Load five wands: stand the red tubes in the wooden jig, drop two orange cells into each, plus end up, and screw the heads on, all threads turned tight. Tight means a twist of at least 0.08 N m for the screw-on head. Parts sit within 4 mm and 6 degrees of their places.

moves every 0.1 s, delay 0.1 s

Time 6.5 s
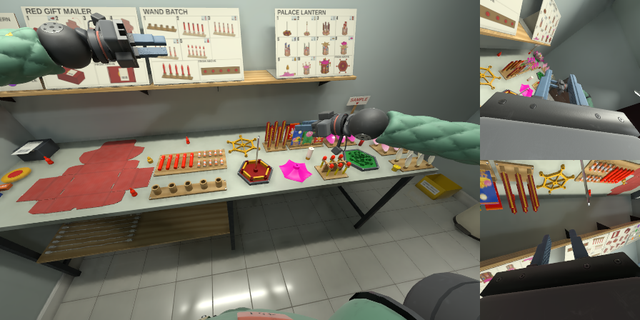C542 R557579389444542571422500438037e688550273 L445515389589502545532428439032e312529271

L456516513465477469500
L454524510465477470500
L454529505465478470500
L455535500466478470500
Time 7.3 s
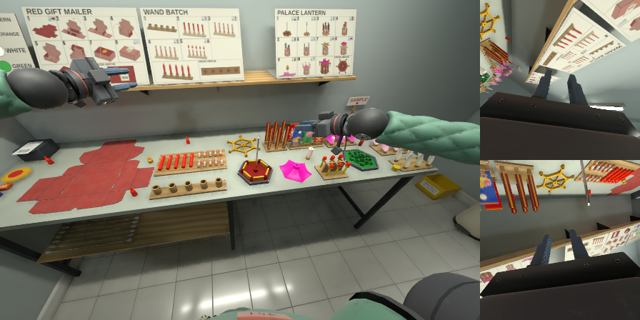C542 R557579390444542571422500438037e688550274 L408539395544514589457417535032e306526246

L471545477473480478500e495523487
L475546474474480479500e496520488
L479543471476481481500e497513487
L482542469477482483500
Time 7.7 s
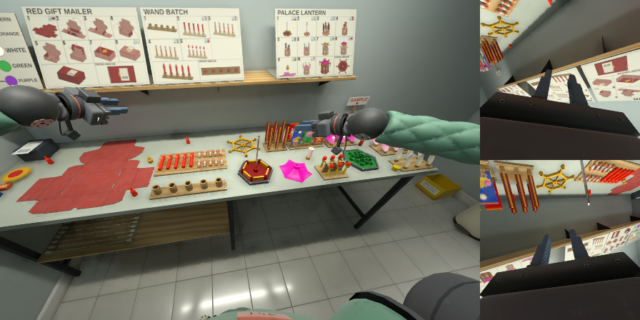C542 R557579390444542571422500438037e689550274 L395560386526540588421456543032e304536238

L485538468478483485500
L489534468480484486500
L491530470482485488500
L496524478485489491500
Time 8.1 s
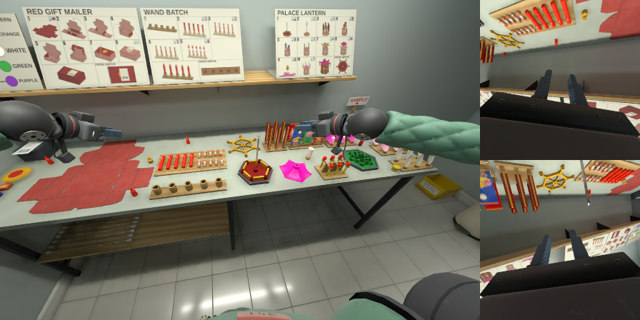C542 R557579390444542571422500438037e689550274 L388577373516562577405489529032e302542231

L503517494488494495500
L507510505491498499500
L506504505
hold
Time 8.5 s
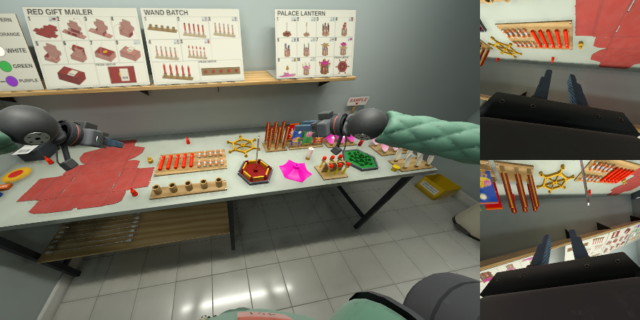C542 R557579390444542571422500438037e689550274 L389586369514574566402502519032e303541234

hold
L499497498
hold
R500499499
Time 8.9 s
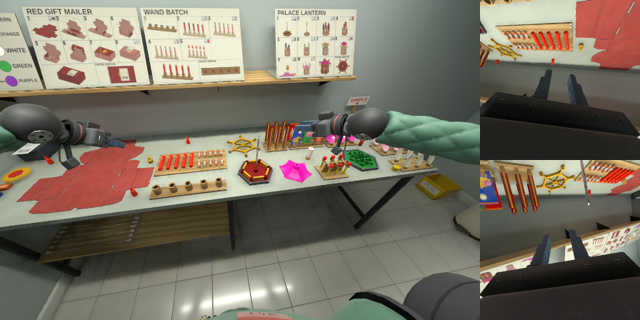C542 R557579390444542571422500438037e689550274 L389586369514575565402501519032e303540235

R500498499 L500498499e501494504
hold
R501498498
hold
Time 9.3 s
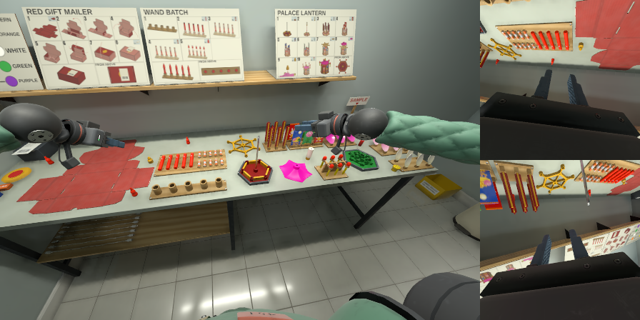C542 R557579390444542571422500438037e689550274 L389586369514575565402501519032e303539234

hold
R500498499 L511511512491498499500
L522523526483497498500
L529528533479496499500
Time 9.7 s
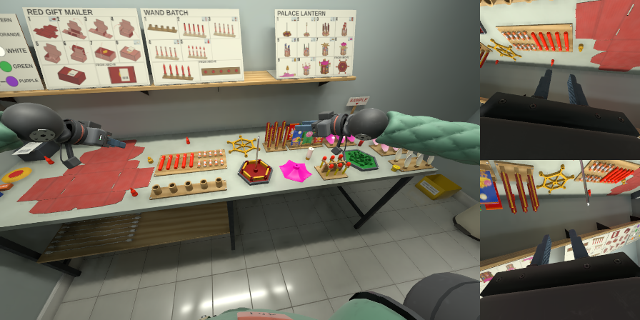C542 R558579390444542571422500438037e689550275 L391588371514578561402503518032e304537240

R501500500 L530530533477495499500e529463585
L530528531477495499500e535469583
L529527530477495500500e539480582
L530529532476495500500e545489584
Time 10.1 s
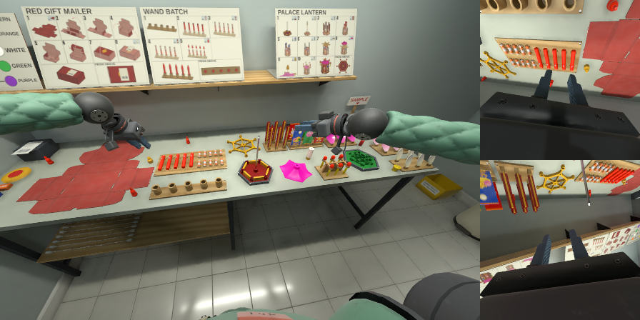C542 R557579389444542571422500438037e688550273 L403601385512593534401509509032e315521273

L531530534476494500500e551497584
L531531535475494501500e556506582
L532530535475494502500e560514578
L532530535475494503500e565523575
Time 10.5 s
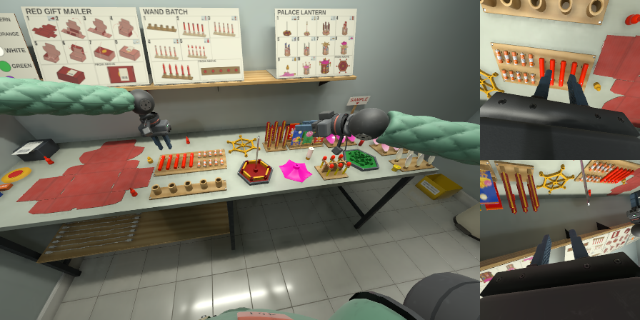C542 R557579389444542571422500438037e688550273 L416614399510600499400509497032e335519306

L531528534476494503500e568531570
L526529531479495503500e565535560
L516529525487497502500e551534543
L508528518493499501500
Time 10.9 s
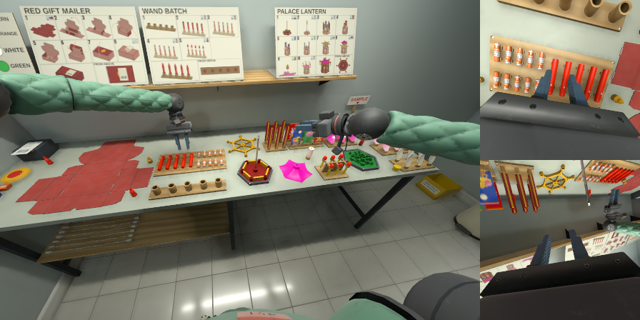C542 R557579388444542571422500438037e688550272 L429627414507593465401502487032e361529333

L501523512497500501500
L498514506
L498505501
hold
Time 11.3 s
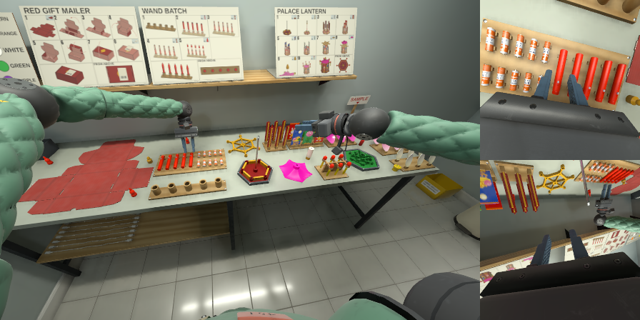C542 R557579388444542571422500438037e688550272 L431637420506590458401500486032e370538340

L499499499
hold
hold
hold
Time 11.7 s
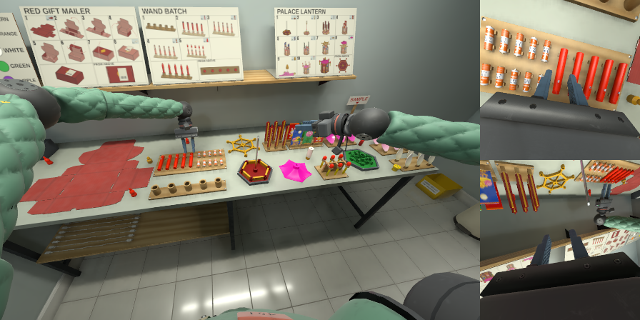C542 R557579388444542571422500438037e688550272 L431637420506591458401500486032e370538341

R498498499 L498499498
hold
R498498498
hold
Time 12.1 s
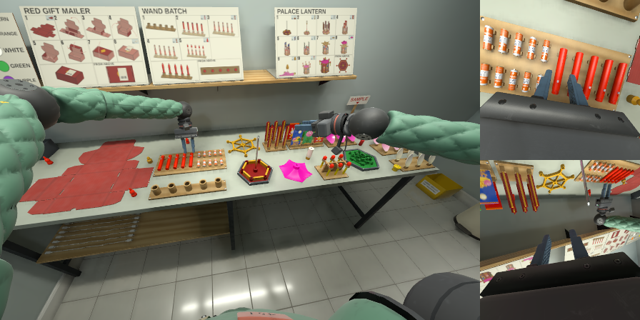C542 R557579388444542571422500438037e688550272 L431638420506591458401500486032e370538340

hold
hold
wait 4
L499505499
L499513499
